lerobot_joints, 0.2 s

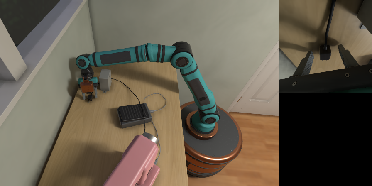R joints 1 29 76 28 83 -110, 909 82 19, -10 46 -88, -98 -22 0, 63. Base. Camera 624 782 879, -2 -66 -75, -100 -4 6
{"j1.pos": 1.4, "j2.pos": 28.7, "j3.pos": 76.2, "j4.pos": 27.5, "j5.pos": 82.9, "j6.pos": -109.6, "grip.pos": 57, "forward.pos": 0.0, "left.pos": 0.0, "turn_left.pos": 0.0}

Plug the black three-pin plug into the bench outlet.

{"j1.pos": 1.4, "j2.pos": 28.7, "j3.pos": 76.1, "j4.pos": 27.5, "j5.pos": 83.0, "j6.pos": -109.5, "grip.pos": 24, "forward.pos": 0.1, "left.pos": 0.2, "turn_left.pos": 0.0}
